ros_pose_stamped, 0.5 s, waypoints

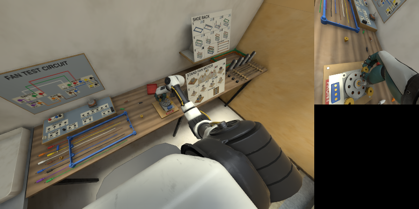R 488 -310 893, -1 -1 -100, 63 78 -1, 11, tips 16 35 123, 24 62 125, 5 60 124, -10 40 61, -21 39 55. Base. Head -29 55. Camera 53 -38 1553, 50 -28 -82, -49 -87 0
pose: {position: {x: 0.4880, y: -0.3101, z: 0.8929}, orientation: {x: -0.334, y: -0.943, z: 0.006, w: 0.002}}
gripper: {position: 0.0109}
thumb: {thumb_x: 0.0160, thumb_y: 0.0352, thumb_z: 0.1232}
index: {index_x: 0.0245, index_y: 0.0623, index_z: 0.1250}
middle: {middle_x: 0.0051, middle_y: 0.0600, middle_z: 0.1237}
ring: {ring_x: -0.0097, ring_y: 0.0403, ring_z: 0.0606}
little: {little_x: -0.0208, little_y: 0.0393, little_z: 0.0546}
base: {forward: 0.0000, left: 0.0000, turn_left: 0.000}
head: {pan: -0.507, tilt: 0.958}

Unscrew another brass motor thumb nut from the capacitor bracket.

pose: {position: {x: 0.4897, y: -0.3094, z: 0.8935}, orientation: {x: 0.131, y: -0.991, z: 0.001, w: 0.000}}
gripper: {position: 0.0000}
thumb: {thumb_x: 0.0150, thumb_y: 0.0368, thumb_z: 0.1225}
index: {index_x: 0.0229, index_y: 0.0595, index_z: 0.1243}
middle: {middle_x: 0.0062, middle_y: 0.0612, middle_z: 0.1243}
ring: {ring_x: -0.0097, ring_y: 0.0408, ring_z: 0.0573}
little: {little_x: -0.0210, little_y: 0.0404, little_z: 0.0517}
base: {forward: -0.0002, left: 0.0001, turn_left: 0.000}
